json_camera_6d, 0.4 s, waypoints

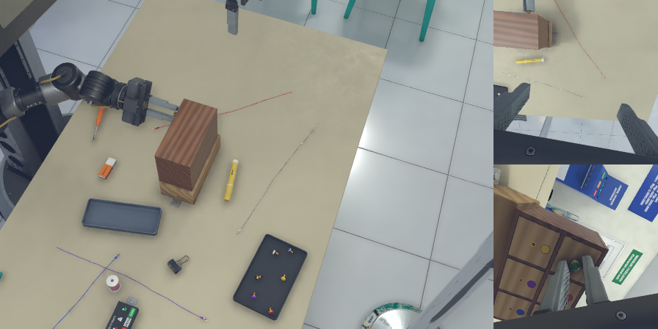R -189 -130 1520, 94 31 -14, 24 -89 -38, 18. L -1 -339 1338, -3 52 86, 47 -75 47, 110. Camera 1388, 3 -52 -86
{"right": {"position": [-0.189, -0.130, 1.520], "rotation": [0.242, -0.321, 0.916, 0.240, -0.895, -0.377], "gripper": 0.018}, "left": {"position": [-0.001, -0.339, 1.338], "rotation": [-0.880, -0.421, 0.220, 0.474, -0.746, 0.468], "gripper": 0.110}}

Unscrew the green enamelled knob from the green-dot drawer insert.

{"right": {"position": [-0.189, -0.130, 1.520], "rotation": [0.332, -0.906, 0.263, -0.038, -0.292, -0.956], "gripper": 0.018}, "left": {"position": [-0.001, -0.339, 1.339], "rotation": [-0.880, -0.421, 0.220, 0.474, -0.745, 0.469], "gripper": 0.110}}
